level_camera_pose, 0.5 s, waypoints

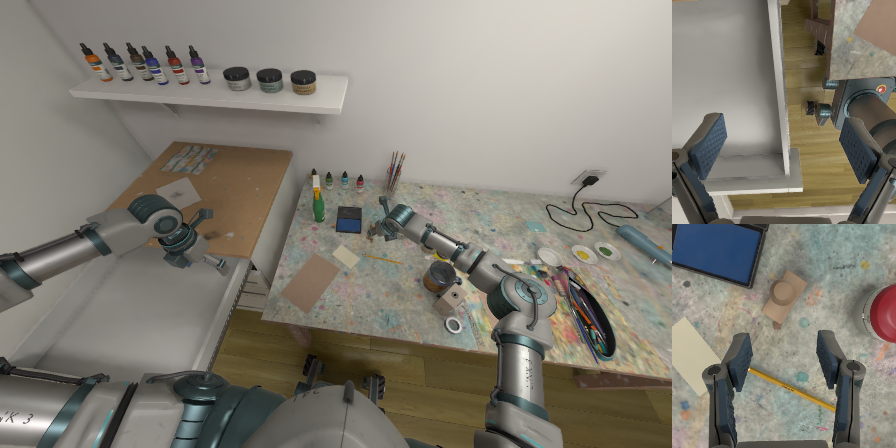R 163 705 491, -11 91 41, 97 1 23, 58. L -342 550 269, 0 100 0, 97 0 -24, 96. Head 14 53. Camera 792, 0 80 60, 100 0 0
R541676373489591541597501523058 L414637317500600500597500476096 E500500

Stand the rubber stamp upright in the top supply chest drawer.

R538687386489590541597501523054 L414638317
